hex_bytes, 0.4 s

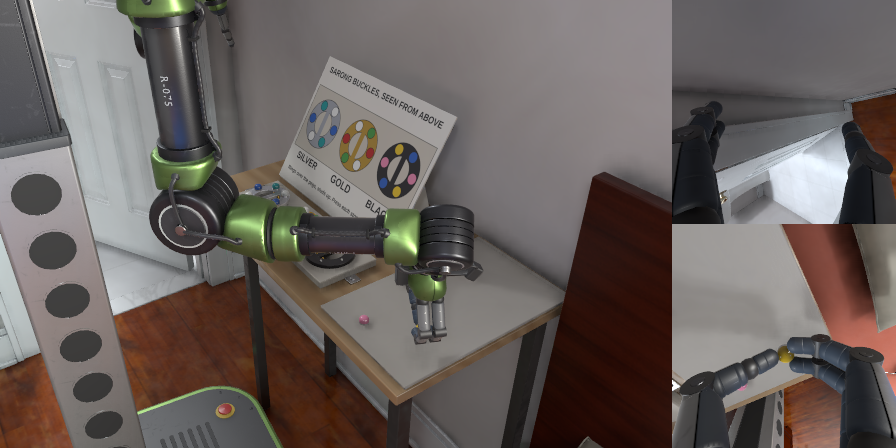R 130 706 783, 0 100 0, 16 0 -99, 9, tips 0 -14 129, 12 12 130, -12 12 131. L -302 490 1813, 9 66 75, 16 73 -66, 126, tips 0 75 145, 12 -74 147, -12 -74 147. Base. Camera 749, 0 54 84, 100 1 0

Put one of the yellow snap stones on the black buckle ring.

70A3977B77FB80A58DF538008008008008008008008008007FD7FF804800800800000800800800800800800800800800800800800
